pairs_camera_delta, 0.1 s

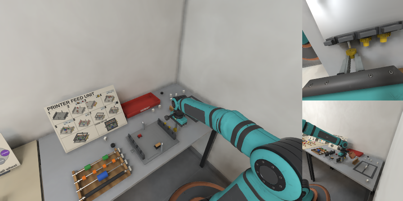R 175 189 991, 2 79 61, -58 -49 65, 14. Camera 793, -1 -79 -61

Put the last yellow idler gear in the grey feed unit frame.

position x=+0 y=+3 z=+1 rotation rx=-0.1 ry=-0.1 rz=+0.1 grip=-14
